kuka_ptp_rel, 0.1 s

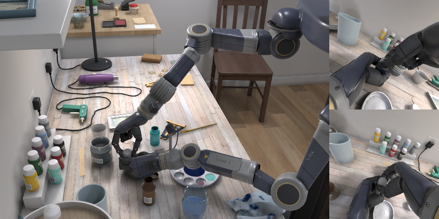R joints 14 87 -106 64 61 -43 83, 668 -6 76, 6 33 -94, 99 -16 1, 21, tips 23 28 124, 22 65 125, 4 62 123, -10 43 56, -22 42 51. L joints 11 34 -56 64 -34 -26 137, 677 -23 33, 56 -72 -41, -81 -58 -8, 0, tips 20 -40 121, 22 -56 123, 6 -52 123, -10 -44 56, -22 -42 50. Torso joints 499. Camera 693 847 768, -14 -84 -53, -99 16 2

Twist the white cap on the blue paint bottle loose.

R: PTP_REL {A1 0.88, A2 -0.82, A3 1.27, A4 -1.18, A5 4.66, A6 1.80, A7 -8.75}
R: GRIP(6.1)
